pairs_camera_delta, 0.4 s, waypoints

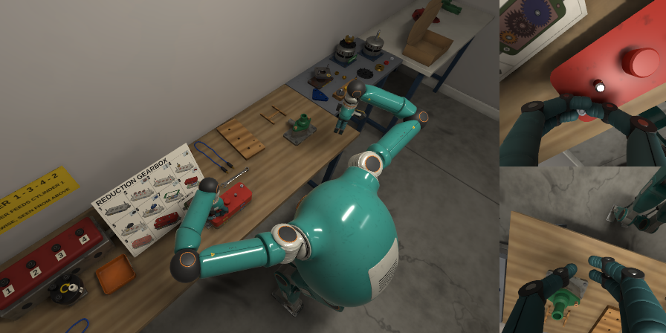R 423 -179 1365, -4 58 81, -42 73 -54, 16, tips 0 -17 146, 12 16 147, -12 16 146. L -151 212 1236, -1 59 81, 99 -10 9, 0, tips 0 11 129, 12 2 124, -12 -12 131. Base. Camera 1195, 2 -59 -81

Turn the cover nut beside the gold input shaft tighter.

R: position x=+0 y=+0 z=+0 grip=+1 thumb thumb_x=+0 thumb_y=+0 thumb_z=+0 index index_x=+0 index_y=+0 index_z=+0 middle middle_x=+0 middle_y=+1 middle_z=+0 | L: position x=+1 y=+0 z=+0 rotation rx=-0.3 ry=+9.0 rz=+12.5 thumb thumb_x=+0 thumb_y=-22 thumb_z=-17 index index_x=+0 index_y=+7 index_z=-4 middle middle_x=+0 middle_y=+24 middle_z=-15 | base forward=+0 left=+0 turn_left=+0.0
